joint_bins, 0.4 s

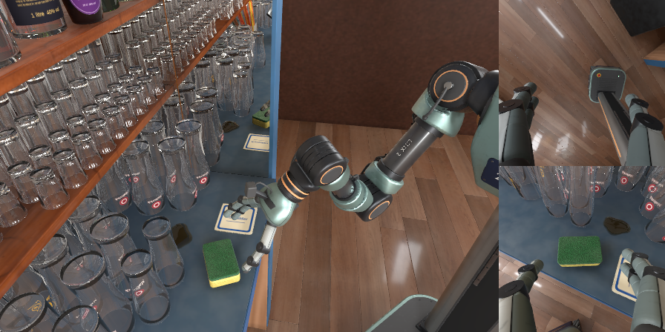R joints 21 10 122 -5 -104 104, 569 -330 83, 61 -26 -75, -32 -95 7, 117, tips 0 -67 146, 12 67 147, -12 67 147. L joints 13 121 139 -59 77 -48, 314 327 188, 0 0 -100, 0 -100 0, 126, tips 0 75 145, 12 -74 147, -12 -74 147. Torso joints 665. Camera 793 62 630, -42 -66 -62, -83 55 -2

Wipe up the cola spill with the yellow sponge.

120 128 109 125 163 132 213 128 127 128 128 127 128 128 127 128 128 127 128 128 129 128 255 128 128 128 128 128 128 128 128 128 128
